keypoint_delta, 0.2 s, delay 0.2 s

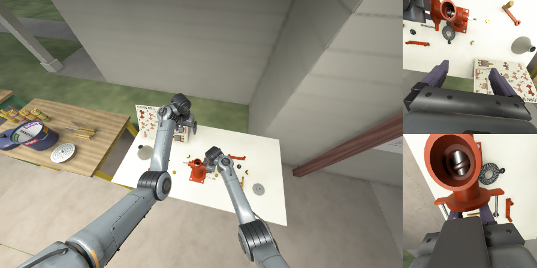R 57 839 269, -2 100 0, 21 1 98, 40. L -88 635 423, 0 100 0, -98 0 22, 94. Base. Camera 1034, 0 85 53, 100 0 0

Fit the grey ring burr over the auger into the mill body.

R505457510500500500500501500 L500500500 B500500500
